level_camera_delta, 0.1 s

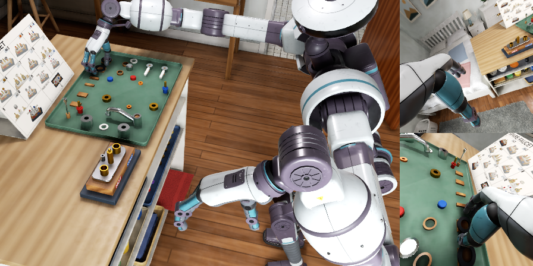R -373 1060 1527, 0 100 0, -60 0 -80, 59, tips 21 18 153, 34 98 155, 9 98 155. L 83 698 488, -1 100 0, 100 1 -6, 119, tips 21 14 152, 30 -130 154, 6 -130 154. Camera 1927, 4 68 73, 100 -6 0

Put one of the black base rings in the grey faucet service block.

R500503500t500500500i500500499m500500500 L500500500500500500500
